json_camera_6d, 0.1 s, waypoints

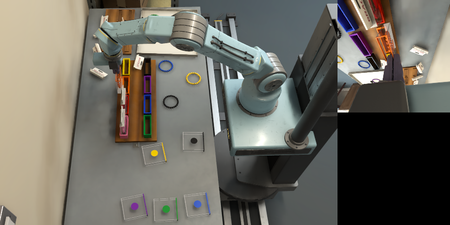R -204 -164 1457, 0 53 85, -100 2 -2, 1. Base. Camera 1281, 0 -53 -85
{"arm": {"position": [-0.204, -0.164, 1.457], "rotation": [0.029, 0.846, -0.532, -1.000, 0.025, -0.016], "gripper": 0.001}, "base": [0.000, 0.000, 0.000]}

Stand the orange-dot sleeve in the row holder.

{"arm": {"position": [-0.190, -0.170, 1.461], "rotation": [0.030, 0.847, -0.531, -1.000, 0.023, -0.019], "gripper": 0.000}, "base": [0.000, -0.001, 0.000]}
